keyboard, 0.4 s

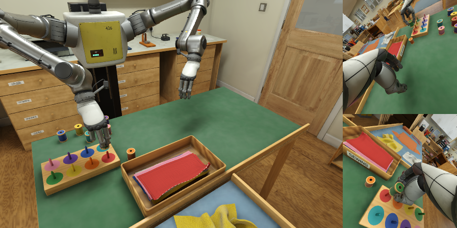R -231 472 537, 0 100 0, 54 0 -84, 25, tips 15 29 134, 26 72 136, 7 69 135, -11 47 60. L 80 423 837, 0 100 0, 30 0 95, 50, tips 13 -18 134, 25 -84 135, 7 -83 135, -11 -84 131. Base. Camera 1360, 2 55 84, 100 -4 0

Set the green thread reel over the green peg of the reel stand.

R> a46 f1 s29 x15 thumb -1 0 -1 L> x1
